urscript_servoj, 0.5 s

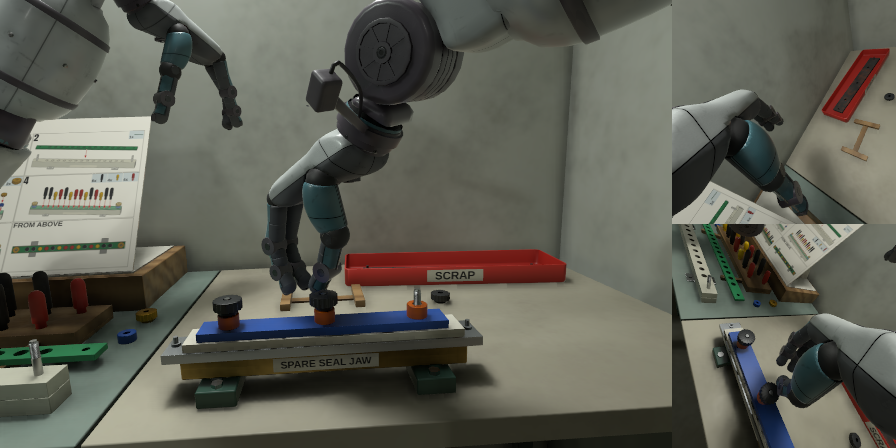R joints 142 32 -119 121 87 -30 13, 579 81 103, 0 -1 -100, 23 97 -1, 17, tips 21 48 148, 34 86 154, 9 86 154. L joints 80 45 -7 119 52 -116 28, 677 361 312, 0 0 -100, -100 0 0, 119, tips 21 14 152, 30 -130 154, 6 -130 154. Torso joints 355. Base. Camera 231 -174 242, 83 53 -17, 53 -85 -3
servoj([2.4734, 0.5500, -2.0712, 2.1033, 1.5157, -0.5252, 0.2323]) # right
rq_move(218) # right
set_thumb([0.021, 0.048, 0.148]) # right
set_index([0.034, 0.086, 0.154]) # right
set_middle([0.009, 0.086, 0.154]) # right
servoj([1.3998, 0.7802, -0.1183, 2.0825, 0.9034, -2.0166, 0.4822]) # left
rq_move(0) # left
set_thumb([0.021, 0.014, 0.152]) # left
set_index([0.030, -0.130, 0.154]) # left
set_middle([0.006, -0.130, 0.154]) # left
set_torso([0.355])
set_base([0.000, 0.000, 0.0000])

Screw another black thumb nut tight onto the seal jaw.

servoj([2.4656, 0.5999, -2.0737, 2.1460, 1.5527, -0.5290, 0.1247]) # right
rq_move(154) # right
set_thumb([0.015, 0.018, 0.153]) # right
servoj([1.4008, 0.7800, -0.1192, 2.0821, 0.9030, -2.0170, 0.4822]) # left
set_base([0.000, 0.000, -0.0011])
